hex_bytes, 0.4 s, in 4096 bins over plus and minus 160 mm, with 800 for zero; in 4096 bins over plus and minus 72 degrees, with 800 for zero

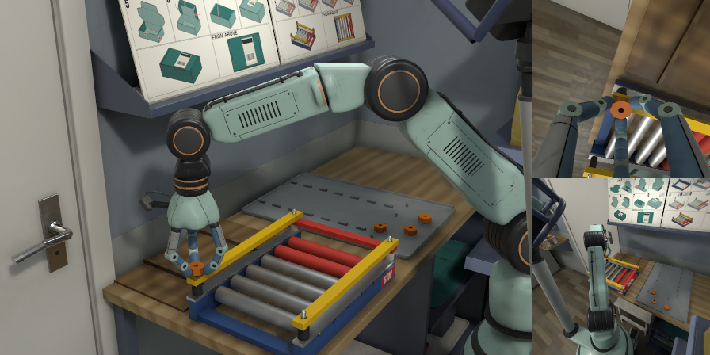R -132 565 995, 0 100 0, 71 0 70, 26, tips 0 -21 146, 18 11 146, -18 10 146. Base. Camera 1527, 0 37 93, 100 1 0

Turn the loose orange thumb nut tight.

7FC7FC8028007FAA5CCE280077F8278AF86284A75E859841800800800
